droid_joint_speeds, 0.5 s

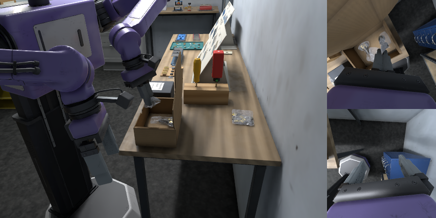R joints 130 62 47 120 68 79 0, 485 -261 171, 25 0 -97, 51 -85 13, 94. L joints 118 24 64 125 -68 -83 -82, 400 48 148, 28 7 -96, -38 -91 -17, 4. Torso joints 748. Base. Camera 791 -543 530, -43 75 -51, 88 47 -5

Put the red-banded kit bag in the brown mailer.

[0.00, 0.00, 0.00, 0.00, 0.00, 0.00, 0.00, 0.00, -0.03, 0.06, -0.06, 0.05, -0.10, -0.01, -0.11, 0.96, 0.000, 0.000, 0.000, 0.000]
